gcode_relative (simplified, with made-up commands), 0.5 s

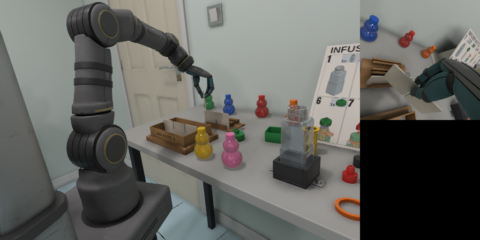R 486 -113 145, 0 0 -100, 37 -93 0, 0, tips 13 33 104, 18 44 105, 3 44 103. Base. Camera -290 -384 314, 86 42 -29, 40 -91 -13

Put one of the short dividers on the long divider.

G91 G1 X-40.3 Y21.1 Z-0.4 A0.0 B-0.1 C-21.2 S0.0
